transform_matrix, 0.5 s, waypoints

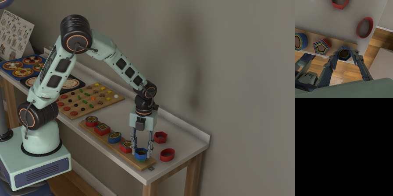R 377 -158 56, 0 1 -100, 62 -78 -1, 47. Base. Camera -331 -1152 968, 52 71 -48, 82 -57 5
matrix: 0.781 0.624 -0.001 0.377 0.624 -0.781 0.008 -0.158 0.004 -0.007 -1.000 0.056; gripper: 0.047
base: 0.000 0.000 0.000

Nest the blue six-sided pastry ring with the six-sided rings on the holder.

matrix: 0.781 0.624 0.000 0.377 0.624 -0.781 0.007 -0.158 0.005 -0.005 -1.000 0.045; gripper: 0.041
